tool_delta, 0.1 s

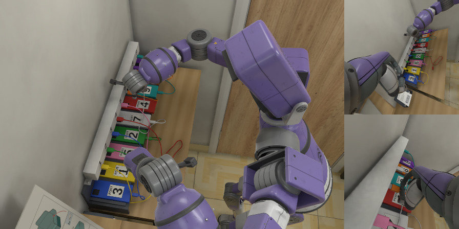R -149 1085 870, -15 99 -2, 26 6 96, 0, tips 16 38 107, 21 52 108, 6 45 63, -10 43 55. L -70 813 380, 0 100 0, 58 0 -82, 5, tips 17 -32 106, 18 -62 108, 6 -43 74, -10 -41 66. Base. Camera 2078, 0 82 58, 100 0 0

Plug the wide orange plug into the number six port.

R502498494500501504501t503511493i500490493m500500500r500500500 L500500500t500500501i500500499m500500500r500500500 B500500500
